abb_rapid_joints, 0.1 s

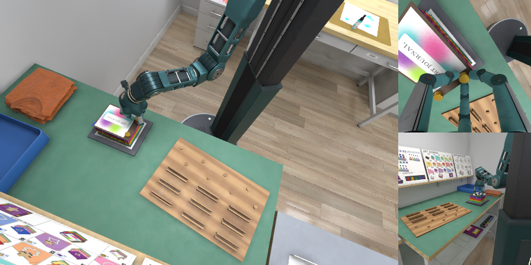R joints -22 11 97 -24 -76 -144, 478 114 99, -1 0 -100, -96 27 1, 21, tips 0 -20 152, 16 9 152, -15 9 152. Torso joints 836. Base. Camera 450 560 863, -25 -39 -89, -96 25 15
MoveAbsJ [-21.9,10.9,97.4,-23.5,-76.4,-143.7], vmax, fine, tool0;
g_MoveTo 20.7;
Set_thumb [0.0,-20.3,151.7];
Set_index [16.1,9.3,151.6];
Set_middle [-14.8,8.5,152.1];
Set_torso [836.0];
Set_base [0.0,0.0,0.0];

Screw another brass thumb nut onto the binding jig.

MoveAbsJ [-19.5,9.2,99.5,-14.1,-71.3,-158.8], vmax, fine, tool0;
g_MoveTo 1.5;
Set_thumb [0.0,-8.6,146.7];
Set_index [1.5,1.2,144.1];
Set_middle [-0.2,0.5,143.5];
